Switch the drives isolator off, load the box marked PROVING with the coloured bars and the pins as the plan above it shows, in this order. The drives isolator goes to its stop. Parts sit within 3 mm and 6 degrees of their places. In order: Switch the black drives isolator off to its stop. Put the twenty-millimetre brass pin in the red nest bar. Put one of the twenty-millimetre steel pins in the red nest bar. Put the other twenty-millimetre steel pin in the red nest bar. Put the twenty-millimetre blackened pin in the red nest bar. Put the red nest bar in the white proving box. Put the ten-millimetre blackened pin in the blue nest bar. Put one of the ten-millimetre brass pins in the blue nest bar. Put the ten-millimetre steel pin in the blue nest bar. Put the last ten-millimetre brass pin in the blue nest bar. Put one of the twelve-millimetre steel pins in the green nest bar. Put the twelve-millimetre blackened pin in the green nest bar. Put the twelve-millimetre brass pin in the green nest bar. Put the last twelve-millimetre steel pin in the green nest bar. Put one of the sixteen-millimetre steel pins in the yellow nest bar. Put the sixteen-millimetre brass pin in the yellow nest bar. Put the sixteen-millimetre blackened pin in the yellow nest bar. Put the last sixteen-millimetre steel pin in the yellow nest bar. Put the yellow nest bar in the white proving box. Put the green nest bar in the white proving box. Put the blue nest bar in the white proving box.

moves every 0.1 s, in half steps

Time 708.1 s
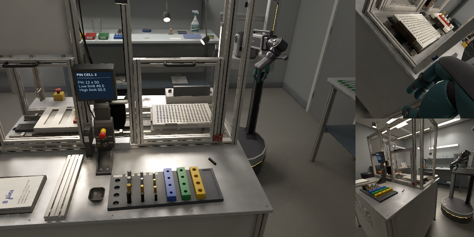C528 R631655660500600500405500468019t516530622i524565623m506565623r491532579l482533570e653609696

B538539474
B540541473
B542543472
B543544471
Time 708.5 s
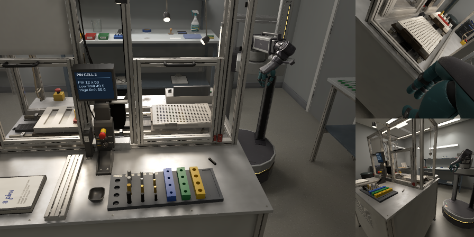C528 R634655641500600500403500475019t516530622i524565623m506565623r491532579l482533570e658609676

B544545470
B545546469
B547548468
B548549467
